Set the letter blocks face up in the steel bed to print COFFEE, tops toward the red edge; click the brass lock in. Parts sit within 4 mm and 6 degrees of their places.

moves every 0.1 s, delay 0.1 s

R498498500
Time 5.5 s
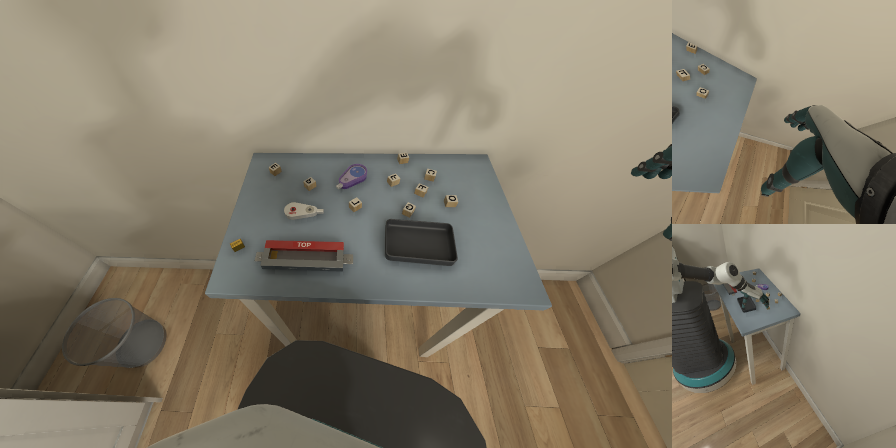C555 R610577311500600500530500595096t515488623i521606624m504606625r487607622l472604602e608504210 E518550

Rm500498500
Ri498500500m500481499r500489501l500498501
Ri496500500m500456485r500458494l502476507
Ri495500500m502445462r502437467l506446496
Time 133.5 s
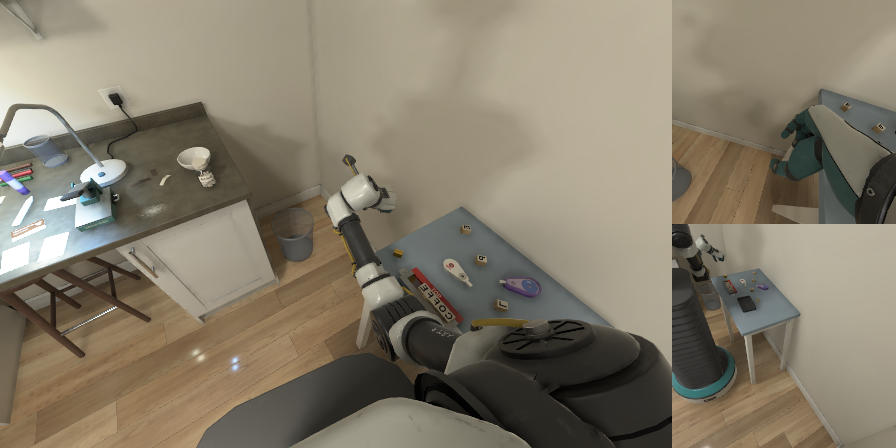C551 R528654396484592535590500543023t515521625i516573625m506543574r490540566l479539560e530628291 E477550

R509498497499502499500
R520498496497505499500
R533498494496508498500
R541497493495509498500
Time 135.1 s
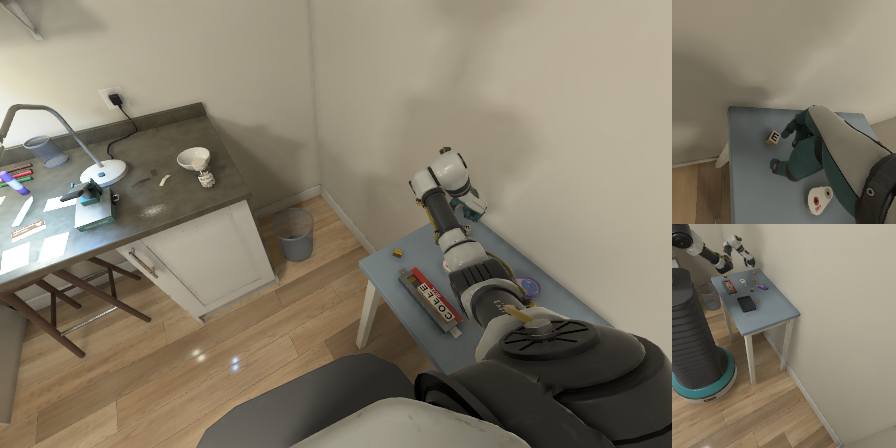C551 R597655385500600504600500490023t515521625i516573625m506543574r490540566l479539560e566615303 E477550

R519515495497504500500
R508514497
R500507499
hold
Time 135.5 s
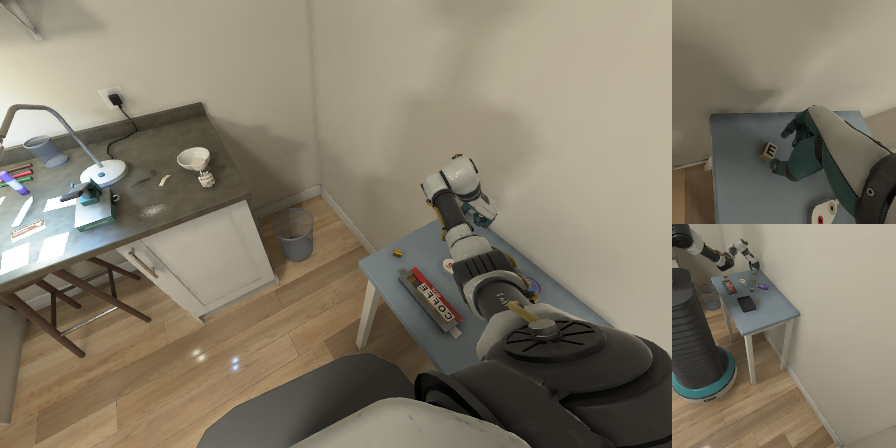C551 R605662383500600499599500485023t515521625i516573625m506543574r490540566l479539560e567612306 E477550

R499498499
hold
hold
R499503500
R499508502
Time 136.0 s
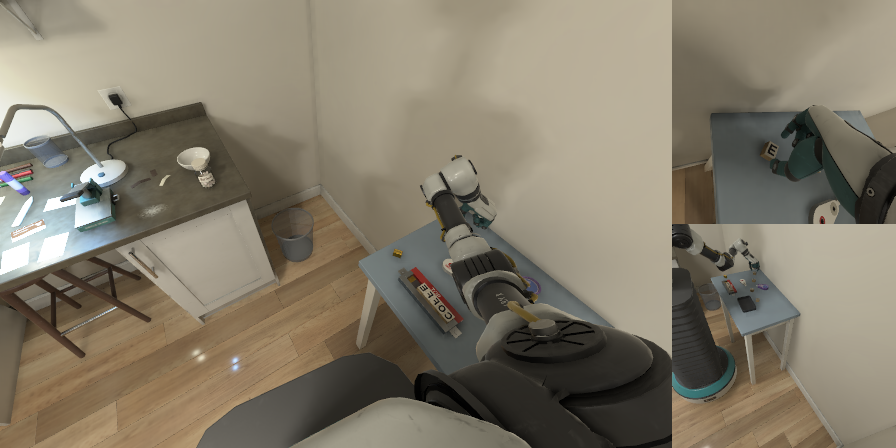C551 R605662383500600500599500485023t515521625i516573625m506543574r490540566l479539560e566612306 E477550

R499510501
R499509500
R499506499
R499503499
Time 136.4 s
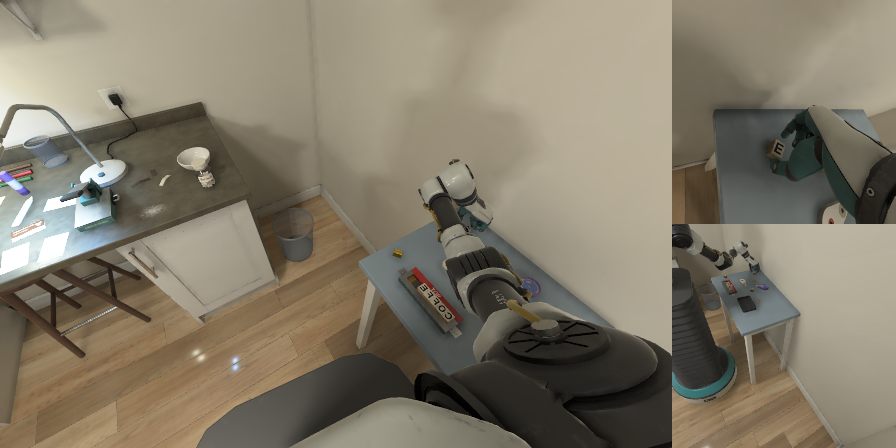C551 R605667384500600500599500485023t515521625i516573625m506543574r490540566l479539560e564611308 E477550

hold
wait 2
Rt500506500i499491501
hold
Rt500506500i500495500
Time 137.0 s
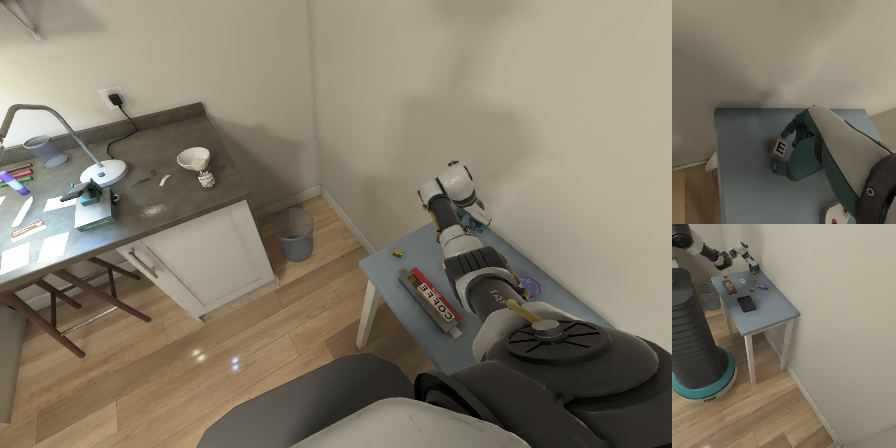C551 R605668384500600500599500485021t515522625i515572625m506543574r490540566l479539560e563611308 E477550

Rt500502499i500496499
Rt500506498i501492498m500500499r500500499l500500499
Rt501511497i502487497m501500497r500500497l501500497
Rt501515496i502485495
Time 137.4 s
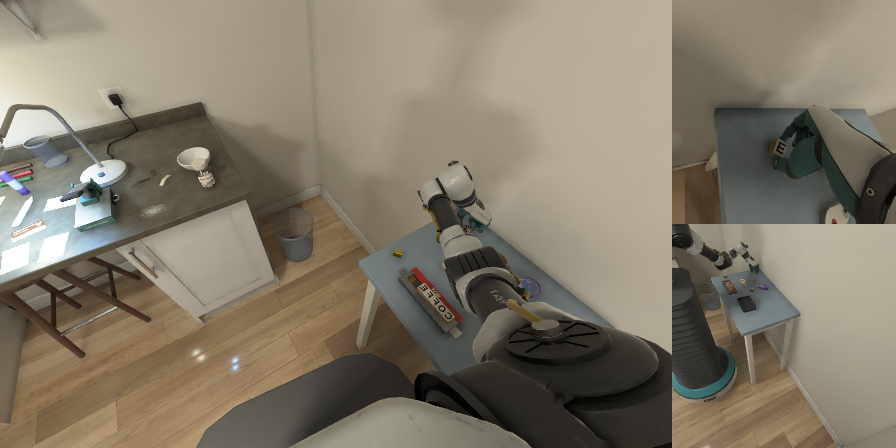C551 R605668384500600500599500485012t515527624i515565625m506543574r490540566l479539560e563611308 E477550

Ri502486496m500500497r500500497l501501497
R500492498m500500497r500500497l501500497
R499482498t502515496m500500497r500500497l500500498
R498472500500497499500m500500497r500500497l500500498
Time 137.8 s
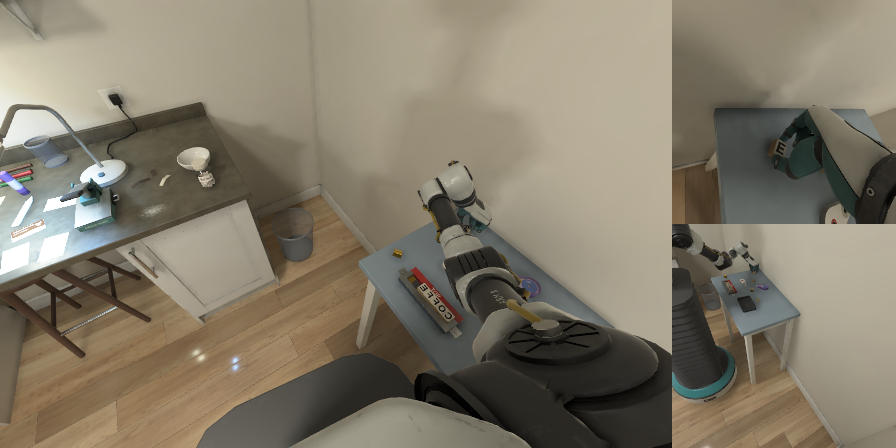C551 R605667384500600500599500485011t515528624i516563625m506543570r490540562l479540556e564611308 E477550

R494467502500492499500
R491471504500487500500m500500497r500501497l500501498
R488482505500483500500
R487492506500481500500m500500497r500501498l500501498
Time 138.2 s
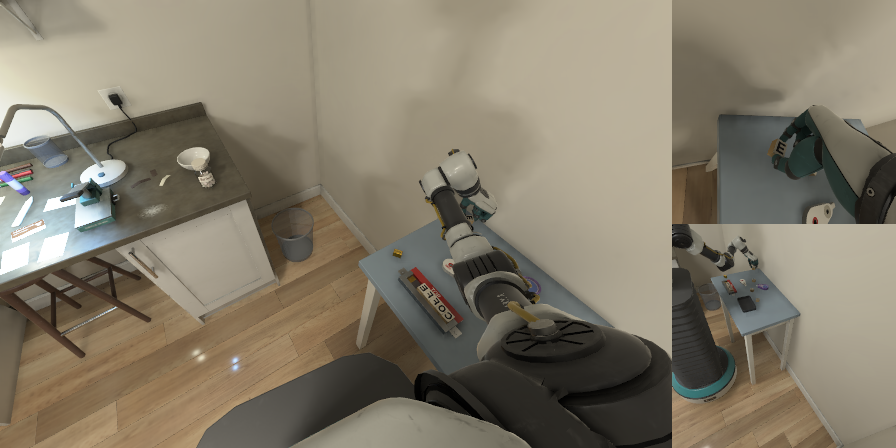C551 R603656386501600500600499495011t515528624i516564625m507543567r490540559l479540553e568612306 E477550

R486497505500480499500
R487498505500480499500m500501498r499501498l500501499
R487498504500480499500
R488498504501480500500
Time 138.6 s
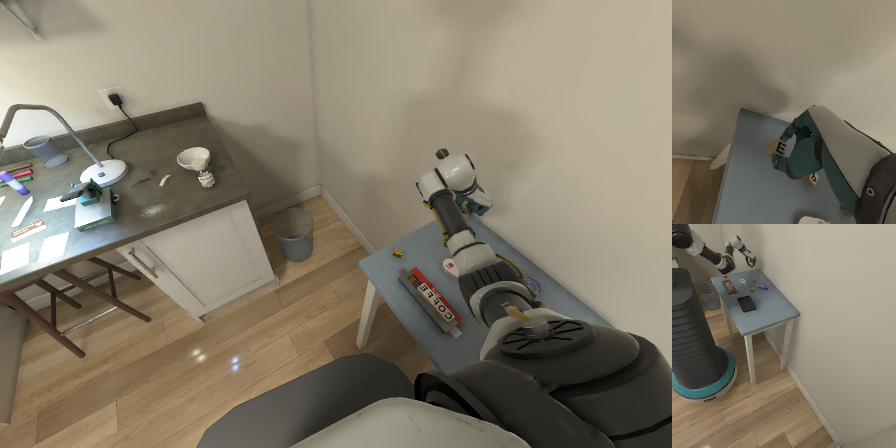C551 R598654388502600500597498522011t515528624i516564625m507544564r490541557l478541552e570615301 E477550

R488498503501480500500
R488498502501480500500
R487498502501480499500
R488498501501480499500
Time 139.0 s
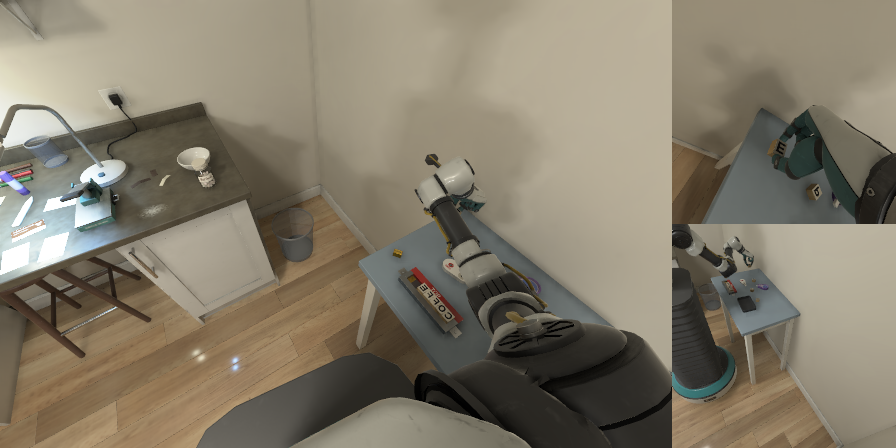C551 R593654390502600501587498549011t515528624i516564625m507544563r490542556l478542551e574617296 E477550

R488498500500480500500
R488498500500480500500
R489498500501481500500
R489498499501481500500
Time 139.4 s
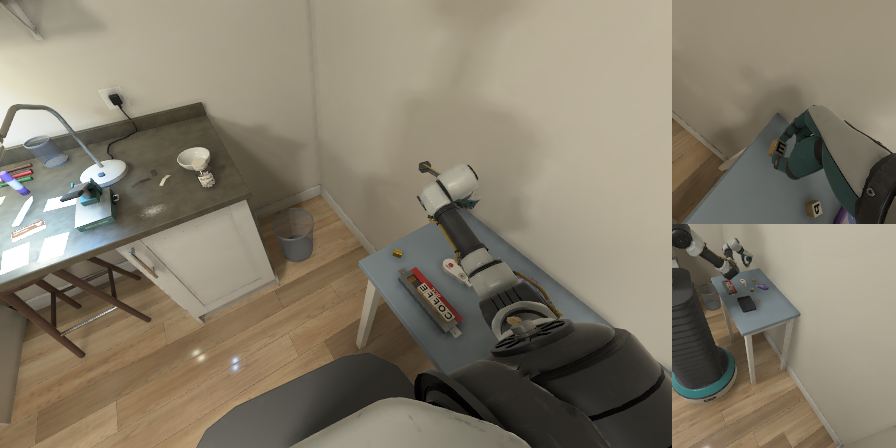C551 R588654391503600502570497571011t515528624i516564625m507544563r490542556l478542551e579617291 E477550

R489498498501480500500
R489498497501480499500
R489499496501480500500
R489498496501480500500
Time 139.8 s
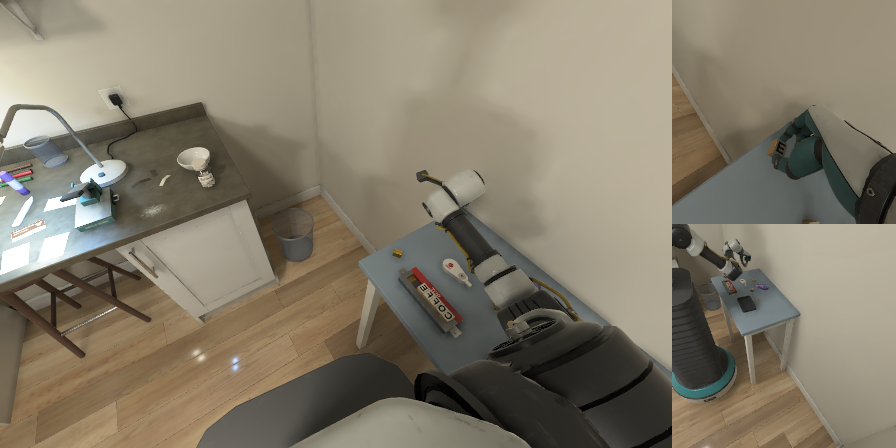C551 R584654390502600504548495587011t515528624i516564625m507544563r490542556l478542551e585615287 E477550

R489498496501480500500
R489498495501480500500
R489498494500480500500
R490498494500481500500
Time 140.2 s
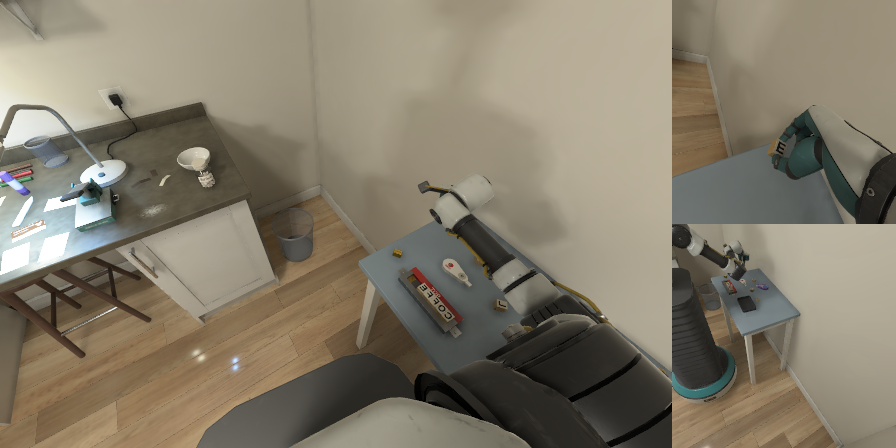C551 R580654389501600506522494597011t515528624i516564625m507544563r490542556l478542551e592611283 E477550

R490498494501481500500
R490499493501480500500
R490499492501480500500
R490498491501480501500
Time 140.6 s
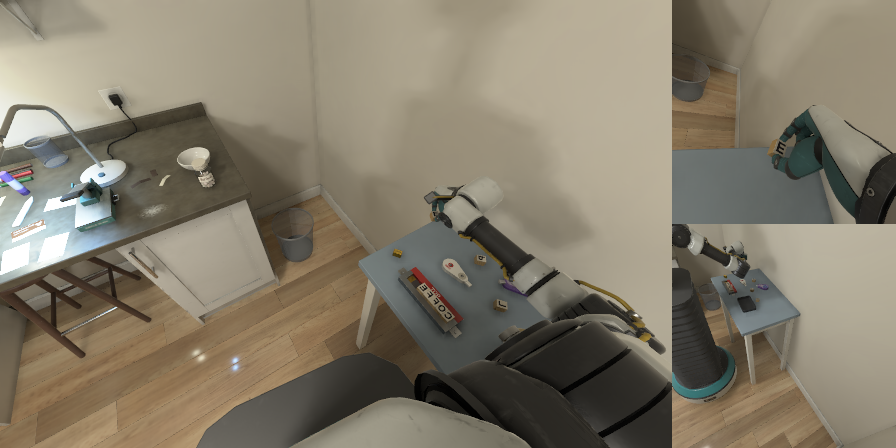C551 R576654387500600507494493600011t515528624i516564625m507544563r490542556l478542551e599605281 E477550

R490498490500480501500
R491498490500481501500
R491498490501481500500
R491498489501480500500
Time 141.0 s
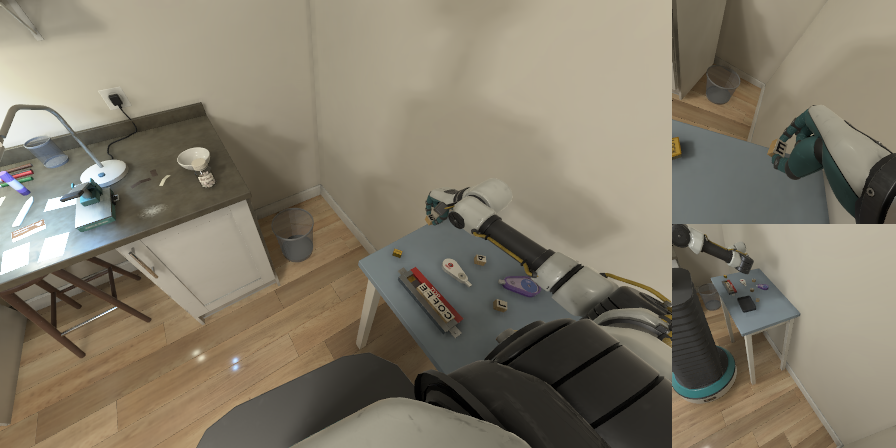C551 R572654383498600507467492594011t515528624i516564625m507544563r490542556l478542551e605597280 E477550

R491498488501480500500
R491498488500480501500
R491499487500480501500
R491498487500480501500
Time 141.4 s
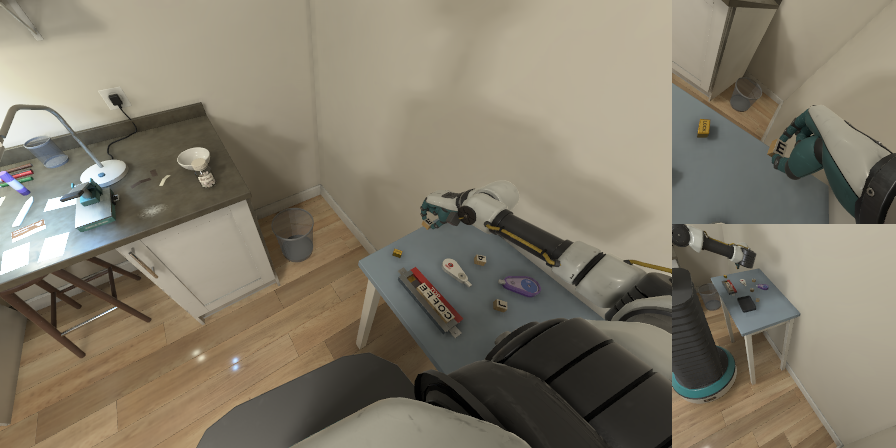C551 R569654379495600507442491581011t515528624i516564625m507544563r490542556l478542551e609589282 E477550

R491498486500480500500
R491498485500480500500
R491499484500480501500
R492498484500480501500
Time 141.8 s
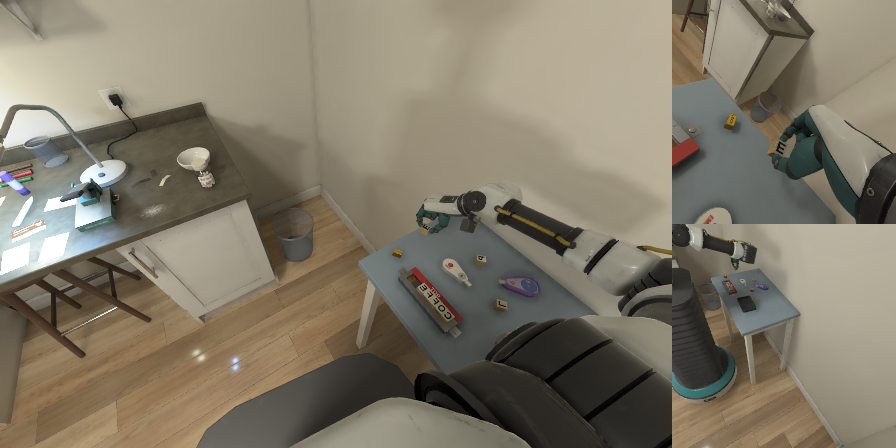C551 R565654373493600506422491562011t515528624i516564625m507544563r490542556l478542551e610583284 E477550

R492498483500480501500
R492498483500480501500
R492498482500481501500
R492499481500481501500
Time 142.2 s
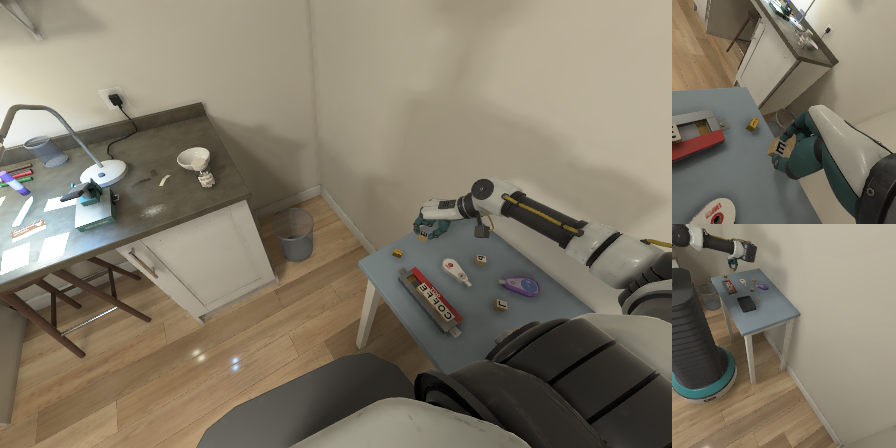C551 R562654366490599504408489537011t515528624i516564625m507544563r490542556l478542551e610583285 E477550

R492499480500480500500
R493498480500480500500
R493498480500480501500
R493499479500480501500
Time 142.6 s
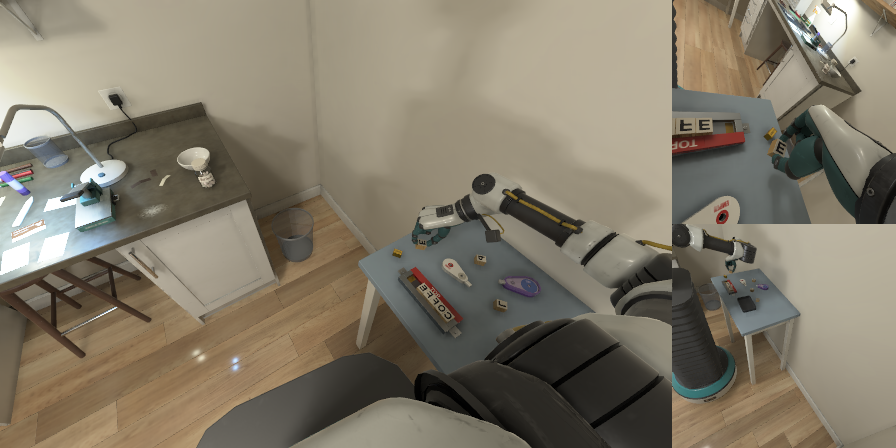C551 R560654359489599502401489511011t515528624i516564625m507544563r490542556l478542551e609584285 E477550

R493499479500480501500
R493498478500480500500
R493498477499481500500
R493499476499481500500
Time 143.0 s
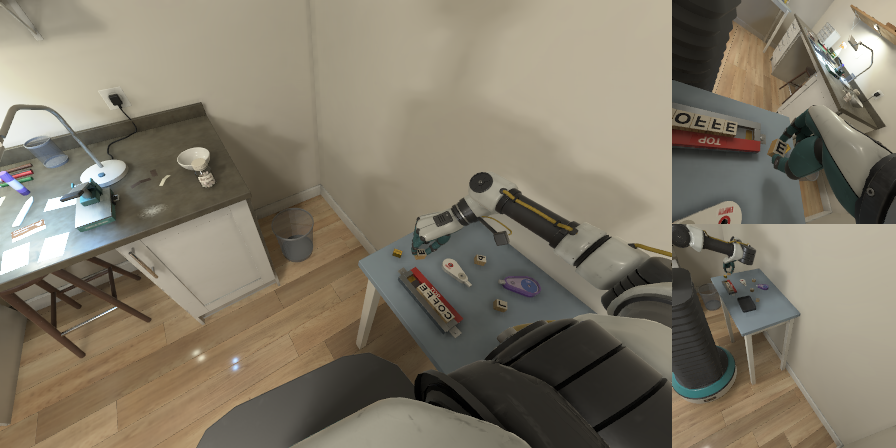C551 R557654350487599499402487483011t515528624i516564625m507544563r490542556l478542551e608587285 E477550

R493499476499480501500
R494501477500481501500
R495505480500484500500
R496510485499489500500
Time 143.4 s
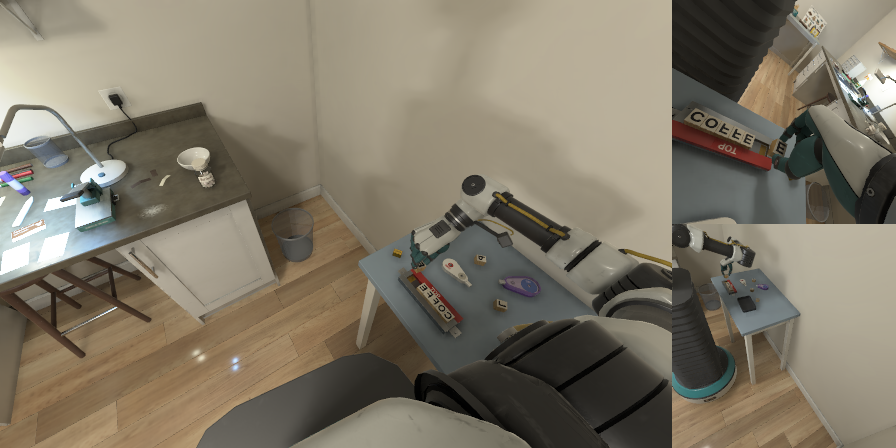C551 R555655341487599495411486457011t515528624i516564625m507544563r490542556l478542551e607590285 E477550

R497514492499494500500t502514497i502485495m500501499r500501500
R499512498
hold
R499500500
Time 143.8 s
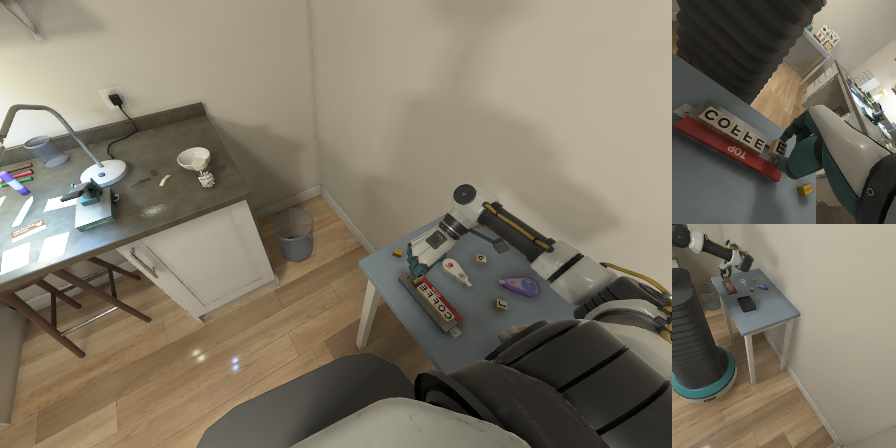C551 R554660337488599493416486448012t516528624i515563625m507545563r490542556l478542551e603597283 E477550

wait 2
Rt501513497i502486496
hold
R499499501
Rt501512497i502488496
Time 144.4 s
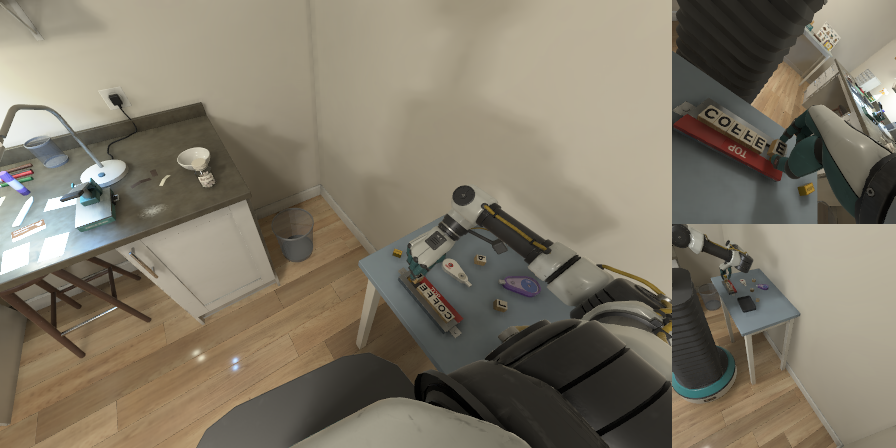C551 R554660337488599493416486448012t516527625i515563625m507545562r490543556l478542551e603598283 E477550

Rt500510498i501490497
Rt500509498i501491497
hold
hold
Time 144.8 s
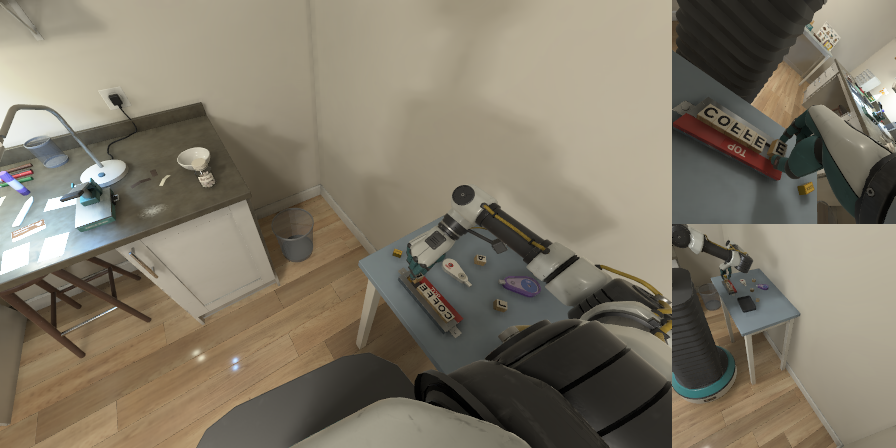C551 R554660337488599493416486448012t515527625i515563625m507545562r490543556l478542551e602598283 E477550

R500502497501500499500t501512497i502489497
R500505495t501514496i502487496
R500506495501500499500t501515496i502486496
R500505497
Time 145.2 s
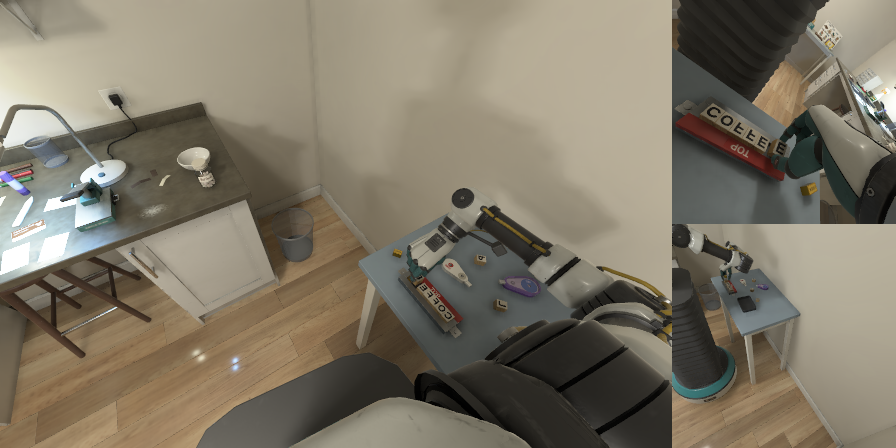C551 R554662336489599493416487448012t515527624i515563625m507545562r490543556l478542551e603598283 E477550

R501502499
R501500501t500513497
R500500501502499497500
R498502499503500495500t501511497i502488496
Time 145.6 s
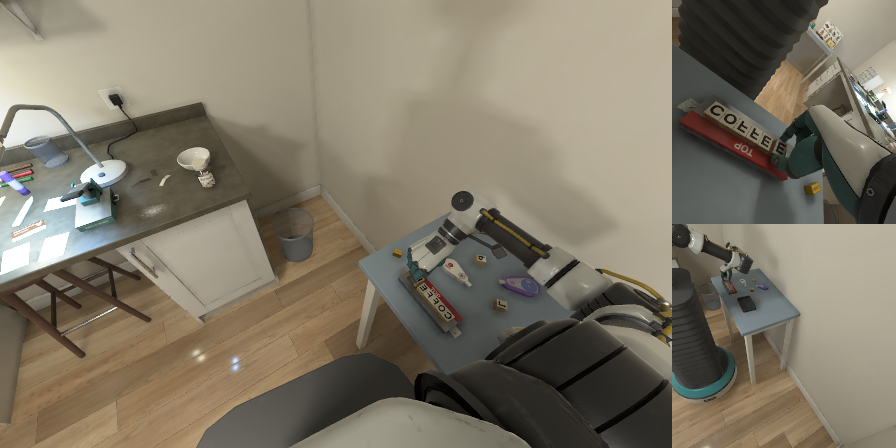C551 R555663336489599494416488448012t515528624i515563625m507545562r490543556l478542551e603599282 E477550

R497503498504500492500t501510498i502489497
R496503498505500492500t500508498i501490497
R497502498504500494500t500509498
R498501498502500497500
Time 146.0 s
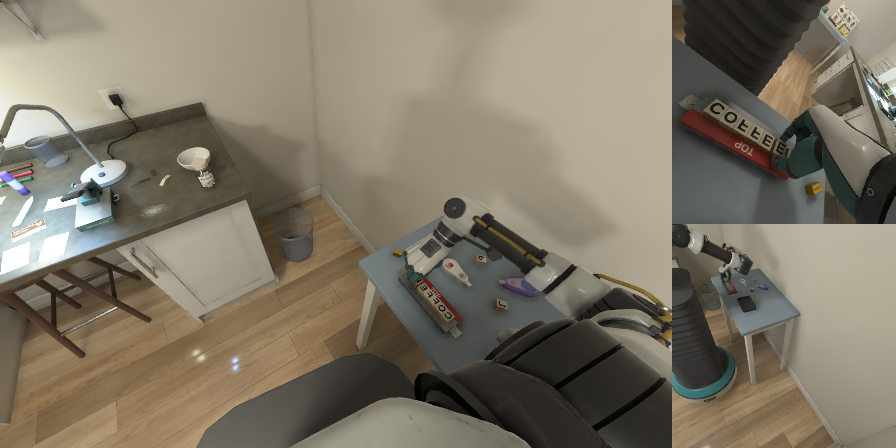C551 R554665336499600500415499447012t515527624i515564625m507545562r490543556l478542551e603600281 E477550

R499500497501500498500t501510498i502489497
R500499497t501511497
hold
hold
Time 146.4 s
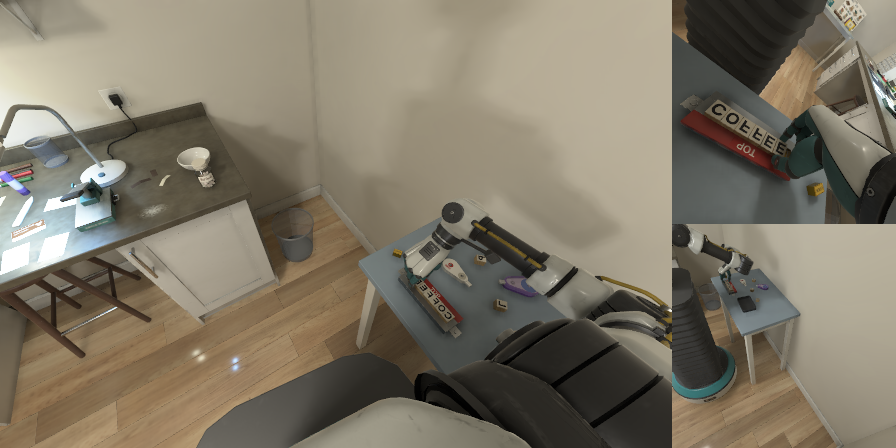C551 R555665335501600501415502447012t515527624i515563625m507545562r490543556l478542551e604599280 E477550

Ri502488496
Rt501513497i502486496
Rt501514496
Rt501507498i501493498
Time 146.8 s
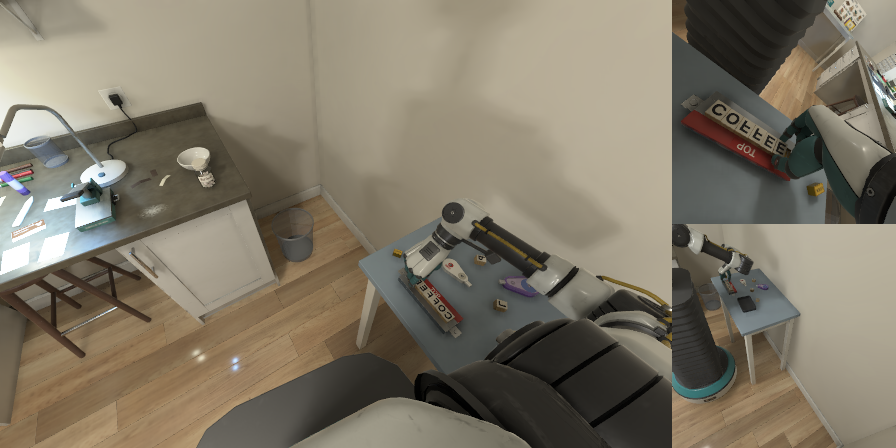C551 R555666335501600501415502447012t515527624i516563625m507545562r490543556l478542551e604599279 E477550

R500499499t500499500i500501500
Rt500498500i500502500
R499497499t500496500i500504500
R499492499t500493500i500508500m500499503r500499502l500499501
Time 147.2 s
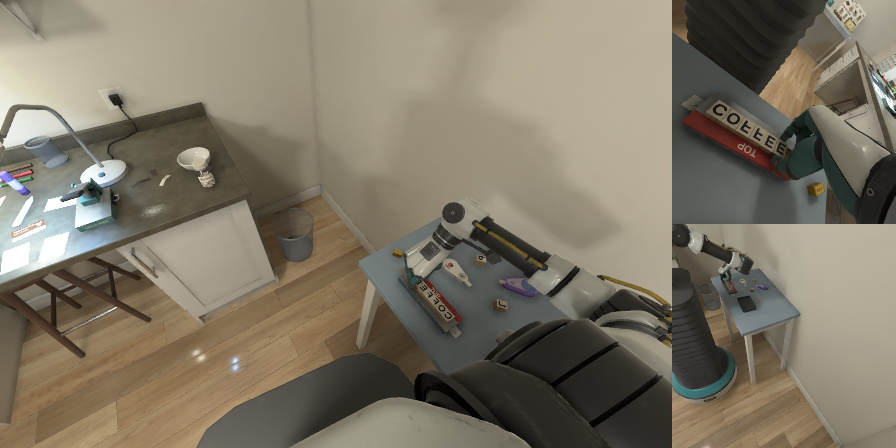C551 R555665335501600501415502447015t515525624i515565625m507545562r490543556l478542551e604599279 E477550

R499483499t500495500m500499506r500499504l500499504
R498476502500503500500t500498500l500499503
R496474508500509501500m500500506r500499506l501499505
R494478513500514501500m500500506r500499505
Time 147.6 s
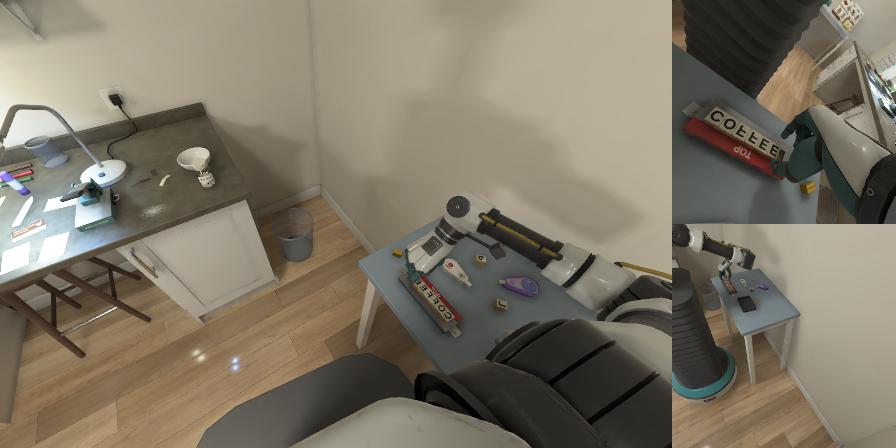C551 R555659335501600501414502450023t515520624i515573625m507544568r490541560l478540554e607592281 E477550

R494487516499517500500m500499505r500499505l501499504
R493494516499518500500r500500502
R493498517500518501500r500500501
R493498518501518501500r500500501l500500501
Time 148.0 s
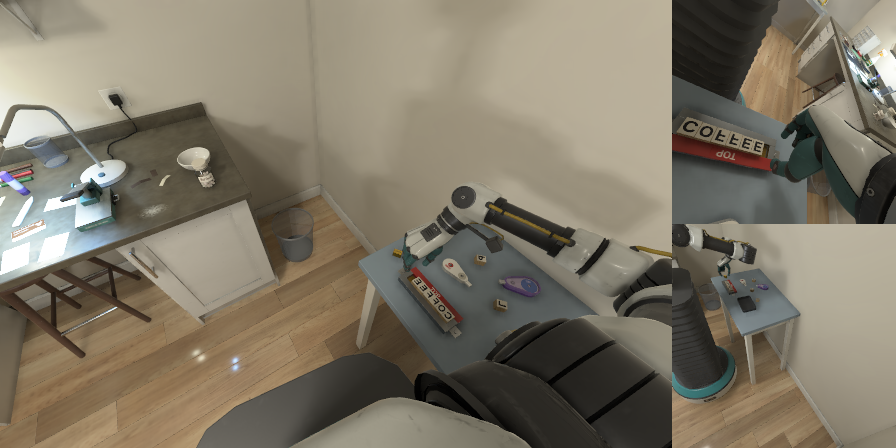C551 R552654341501600500404501471022t515521624i515573625m507543574r490540565l479539559e609585284 E477550

R493499517500519500500
R493499517500519500500
R493499517500518500500
R493499517500518500500
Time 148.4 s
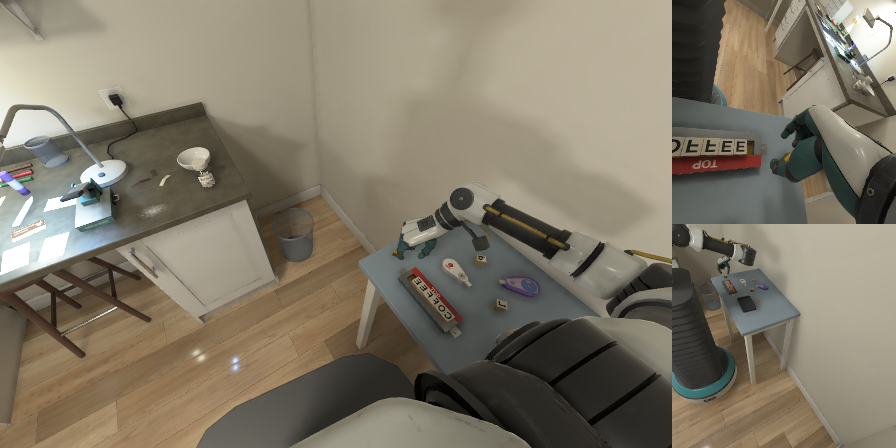C551 R550654349500600500400500497022t515521624i515573625m507543574r490540566l478539560e609587283 E477550

R493499516500518500500
R493499516501519501500
R493500517501519501500
R494505515500517500500
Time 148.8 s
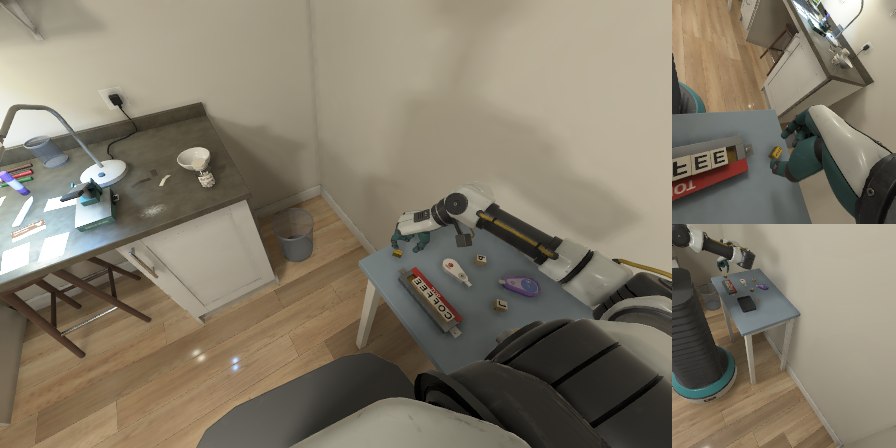C551 R548654355500600500403500523022t515521624i515573625m507543574r490540566l478539560e607592282 E477550

R495513513500514500500
R496517509501510500500
R497517504
R498511501
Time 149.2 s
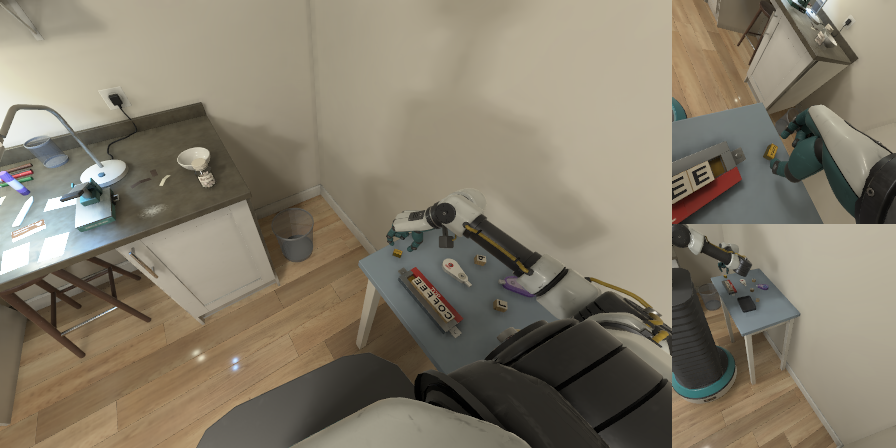C551 R546660360499600500408499540022t515521624i515573625m507543574r490540566l478539560e601602280 E477550

R499505500500500499500
hold
hold
hold
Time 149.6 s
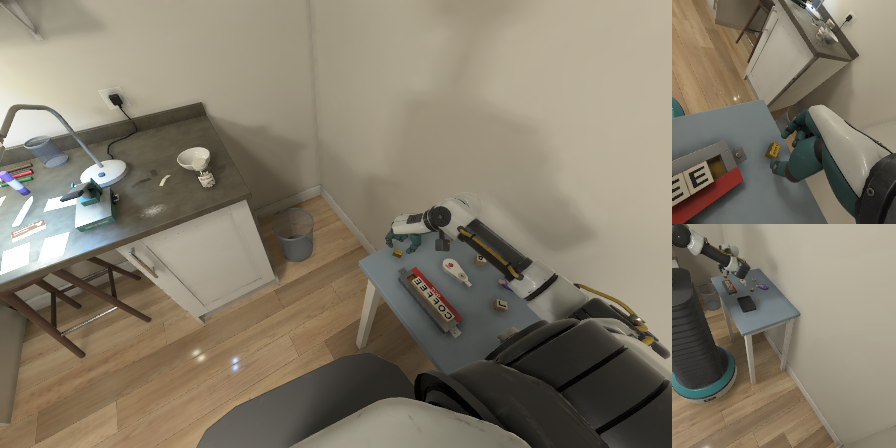C551 R546663361500600500409500540022t515521624i515573625m507543574r490540566l478539560e598606279 E477550

R499503500
R499508501
R498511501
R498509501
R499507500
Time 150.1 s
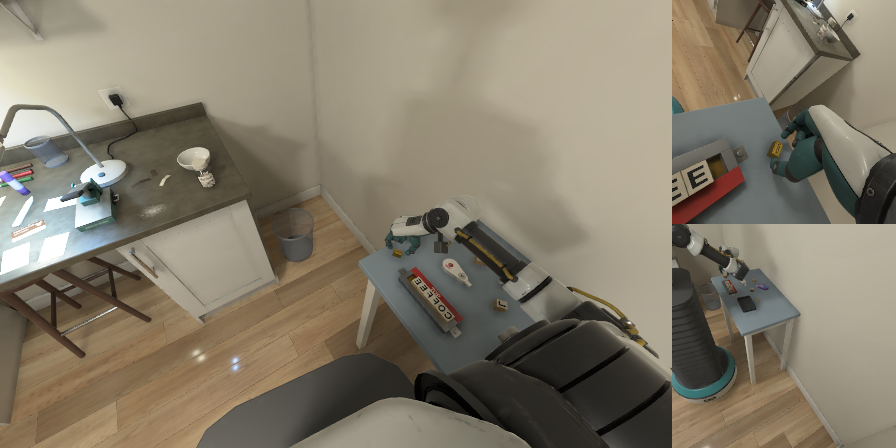C551 R546666361500600500409500540022t515521624i515573625m507543574r490540566l478539560e596609279 E477550

R499503500
R499501499
hold
hold
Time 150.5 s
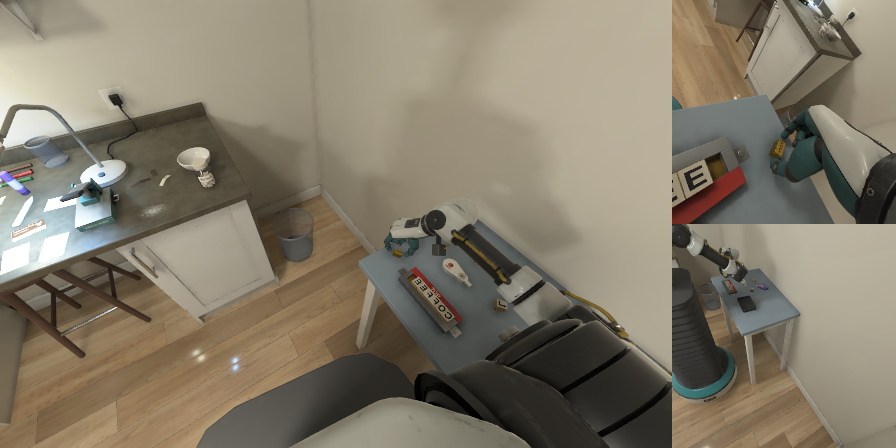C551 R546668361500600500409500540022t515521624i515573625m507543574r490540566l478539560e594611279 E477550

hold
Rt500505500i500495500
hold
Ri500495500
Rt500504500i500495500
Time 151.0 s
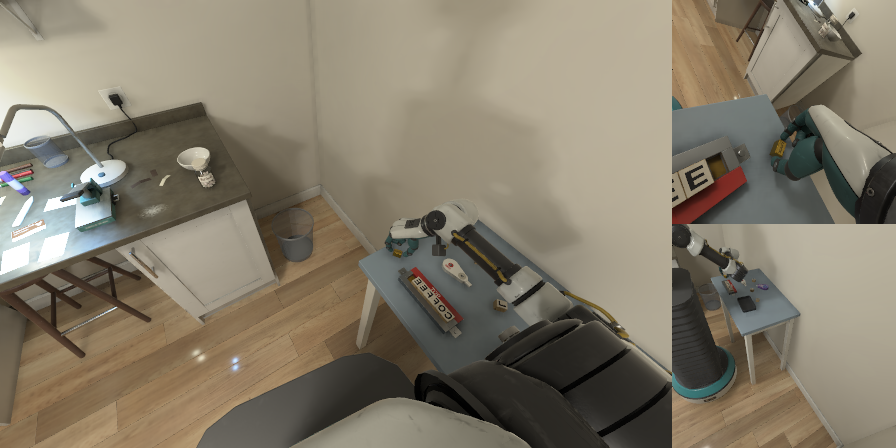C551 R546668361500600500409500540016t515525624i515569626m507543574r490540566l478539560e594611279 E477550

Rt500504500i500495500
Rt500504500
Rt500504499i500495498r500500499l500500499
Rt500509498i501490497m500500497r500500497l501500497
Rt501513496i502486495
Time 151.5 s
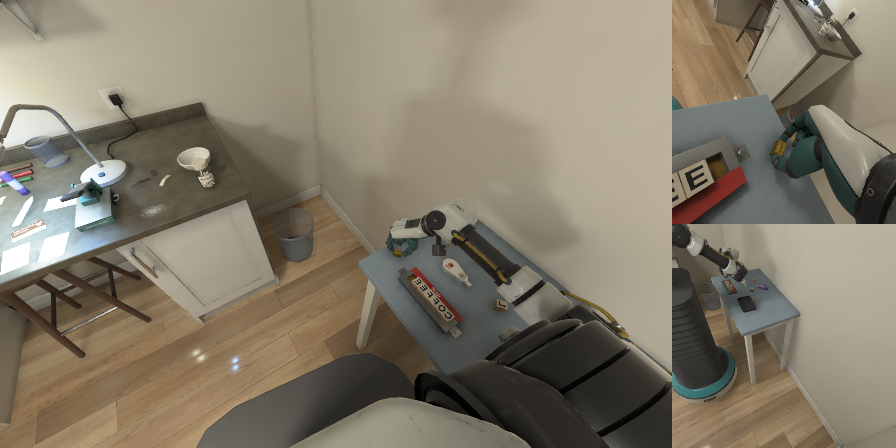C551 R546668361500600500409500540012t515528625i515566626m507543574r490540566l478539560e594611279 E477550

Ri502487496m500500497r500500497l501501497
R499493500t501514496i502486496m500500497r500500497l501500497
R499484500m500500497l500500498
R500473498500497501500m500500497r500500497l500500498
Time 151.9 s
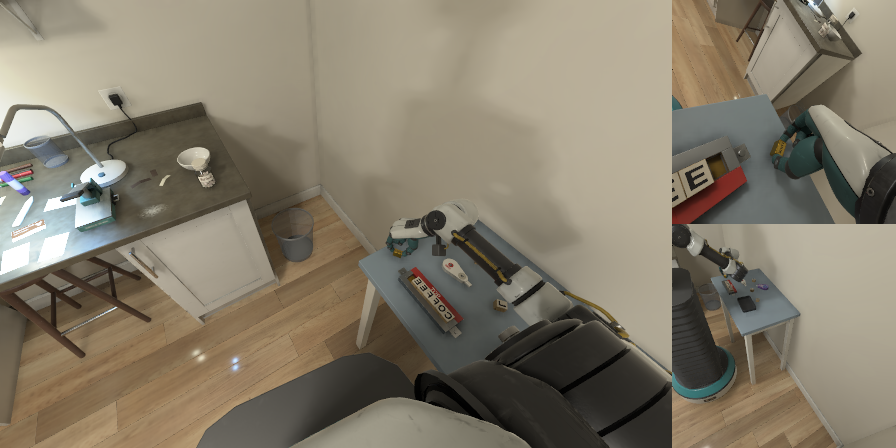C551 R546668361500600500409500540011t515528624i515564625m507543570r490540562l479540556e595611279 E477550

R501466494501493501500m500500497l500500498
R502469491501488502500m500500497r500501497l500501498
R502480488500484502500
R503490487500482503500m500500497r500501498l500501498
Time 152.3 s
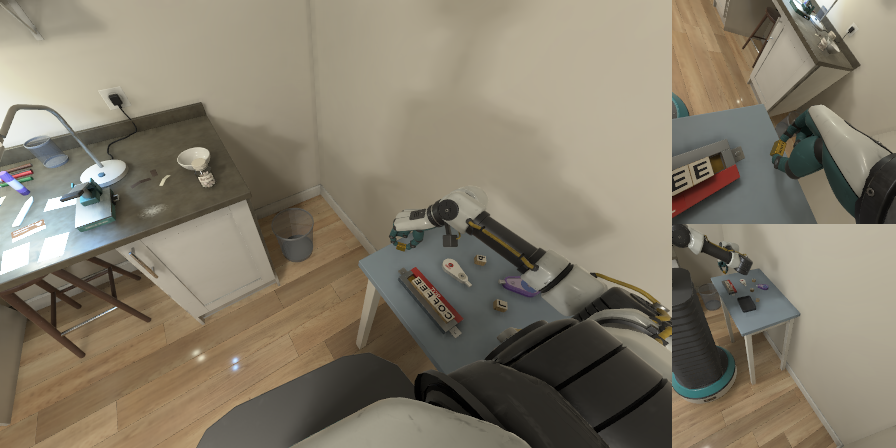C551 R546656359499600501405498532011t515528624i515564625m507544566r490540559l479540553e603598281 E477550

R503496487500481503500
R503499487500481503500
R503499487500481503500m499502499r500501499l500501499
R503498486500481502500
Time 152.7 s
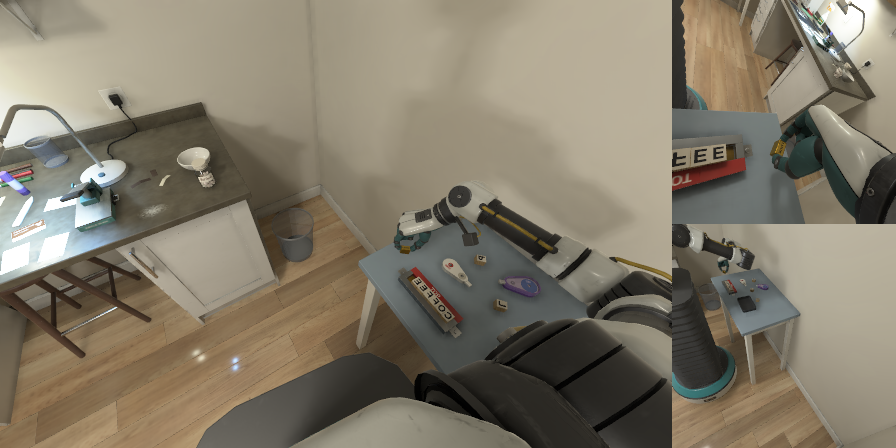C551 R548654354494600500400494506011t515528624i515564625m507544563r490541557l478541551e606593284 E477550

R503498486500481502500
R503499486499481502500i502487496r499501499
R503499487499482503500
R503499487499482503500
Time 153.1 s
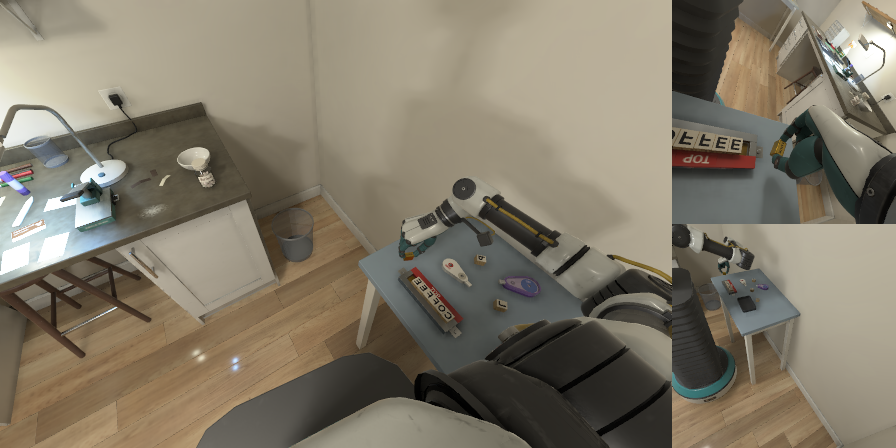C551 R549654349491600498402491480012t515528624i515564625m506545562r490542556l478542551e604594285 E477550

R503499487499481502500
R503502488498482502500
R502507489498485501500
R501512492499490501500
